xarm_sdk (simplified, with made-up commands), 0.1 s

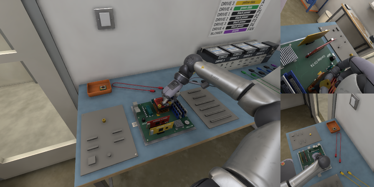R 394 -350 57, -1 -1 -100, 4 100 -1, 4, tips 13 27 90, 15 50 91, 6 38 52, -9 36 47. Base. Head -30 42. Camera 124 -43 474, 64 -37 -67, -50 -87 0
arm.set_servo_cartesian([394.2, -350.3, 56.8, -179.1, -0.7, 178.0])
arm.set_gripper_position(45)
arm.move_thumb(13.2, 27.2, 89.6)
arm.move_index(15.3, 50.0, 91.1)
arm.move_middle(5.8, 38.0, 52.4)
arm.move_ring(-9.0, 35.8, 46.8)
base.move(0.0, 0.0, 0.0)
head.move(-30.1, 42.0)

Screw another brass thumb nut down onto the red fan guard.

arm.set_servo_cartesian([395.7, -351.2, 58.0, -180.1, 0.0, 151.5])
arm.set_gripper_position(0)
arm.move_thumb(15.7, 35.2, 86.0)
arm.move_index(17.4, 40.8, 86.3)
arm.move_middle(5.8, 38.1, 52.3)
arm.move_ring(-9.1, 35.8, 46.7)
base.move(-0.2, -0.1, 0.0)
head.move(-30.2, 42.0)
